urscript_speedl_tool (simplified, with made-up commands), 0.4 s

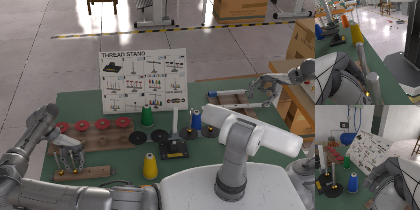R 388 785 975, -43 88 -22, -66 -14 74, 44, tips 14 21 134, 26 81 135, 7 81 136, -11 43 71. L -333 990 803, 7 91 -42, -99 2 -12, 5, tips 16 -35 134, 17 -66 135, 7 -47 77, -11 -44 68. Base. Camera 1028, -1 64 77, 100 1 0

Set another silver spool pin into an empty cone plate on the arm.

right: speedl(in_tool([0.000, 0.000, 0.000, 0.00, 0.00, 0.00]), a=5)
right: rq_move(145)
right: set_thumb([0.000, 0.000, 0.000])
right: set_index([0.000, 0.000, 0.000])
right: set_middle([0.000, 0.000, 0.000])
right: set_ring([0.000, 0.000, 0.000])
left: speedl(in_tool([0.036, -0.065, -0.103, 0.02, 0.00, -0.05]), a=5)
left: rq_move(255)
left: set_thumb([0.001, 0.004, 0.001])
left: set_index([0.002, 0.002, -0.001])
left: set_middle([0.000, -0.001, -0.010])
left: set_ring([0.000, -0.003, -0.010])
set_base([0.000, 0.000, 0.000])
